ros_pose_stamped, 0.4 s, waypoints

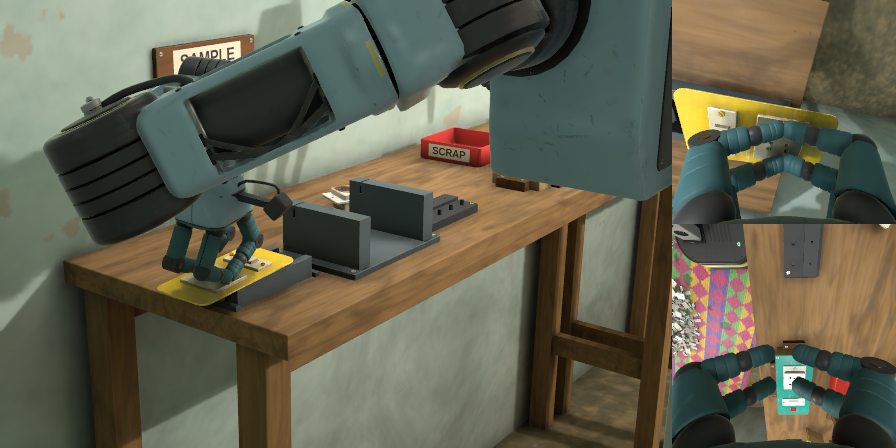R 394 -432 144, 0 0 -100, 100 0 0, 14, tips 19 -15 109, 19 15 109, -19 15 109, -19 -15 110. L 443 151 26, 10 -5 -99, -18 98 -7, 0, tips 19 6 109, 19 -6 109, -19 -5 108, -19 5 108. Base. Camera -313 898 434, 59 -75 -31, -79 -62 0
right_pose: {position: {x: 0.3936, y: -0.4316, z: 0.1443}, orientation: {x: 0.707, y: 0.708, z: -0.001, w: 0.002}}
right_gripper: {position: 0.0138}
right_thumb: {thumb_x: 0.0186, thumb_y: -0.0150, thumb_z: 0.1093}
right_index: {index_x: 0.0186, index_y: 0.0149, index_z: 0.1093}
right_middle: {middle_x: -0.0186, middle_y: 0.0151, middle_z: 0.1092}
right_ring: {ring_x: -0.0186, ring_y: -0.0154, ring_z: 0.1095}
left_pose: {position: {x: 0.4432, y: 0.1512, z: 0.0257}, orientation: {x: -0.091, y: 0.994, z: -0.029, w: 0.050}}
left_gripper: {position: 0.0000}
left_thumb: {thumb_x: 0.0186, thumb_y: 0.0057, thumb_z: 0.1088}
left_index: {index_x: 0.0186, index_y: -0.0063, index_z: 0.1088}
left_middle: {middle_x: -0.0186, middle_y: -0.0050, middle_z: 0.1076}
left_ring: {ring_x: -0.0186, ring_y: 0.0046, ring_z: 0.1079}
base: {forward: 0.0000, left: 0.0000, turn_left: 0.000}

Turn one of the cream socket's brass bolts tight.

right_pose: {position: {x: 0.3937, y: -0.4323, z: 0.1439}, orientation: {x: 0.707, y: 0.708, z: -0.001, w: 0.001}}
right_gripper: {position: 0.0134}
right_thumb: {thumb_x: 0.0186, thumb_y: -0.0150, thumb_z: 0.1092}
right_index: {index_x: 0.0186, index_y: 0.0150, index_z: 0.1092}
right_middle: {middle_x: -0.0186, middle_y: 0.0156, middle_z: 0.1094}
right_ring: {ring_x: -0.0186, ring_y: -0.0154, ring_z: 0.1096}
left_pose: {position: {x: 0.4415, y: 0.1373, z: 0.0257}, orientation: {x: 0.180, y: 0.981, z: -0.046, w: 0.060}}
left_thumb: {thumb_x: 0.0186, thumb_y: -0.0062, thumb_z: 0.0983}
left_index: {index_x: 0.0186, index_y: 0.0108, index_z: 0.0925}
left_middle: {middle_x: -0.0186, middle_y: 0.0099, middle_z: 0.0939}
left_ring: {ring_x: -0.0186, ring_y: -0.0104, ring_z: 0.0938}
base: {forward: 0.0000, left: -0.0001, turn_left: 0.000}
